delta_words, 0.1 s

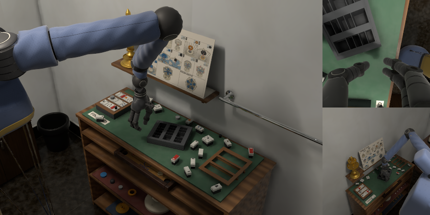R -116 1137 1519, -1 100 0, -66 -1 -75, 35, tips 0 -29 176, 15 28 178, -15 28 178. Base. Camera 1238, -1 56 83, 100 1 0

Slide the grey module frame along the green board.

R right 51 near 31 ccw 11 tipright 1 open 1t500499500i500501500m500501500 B500500500
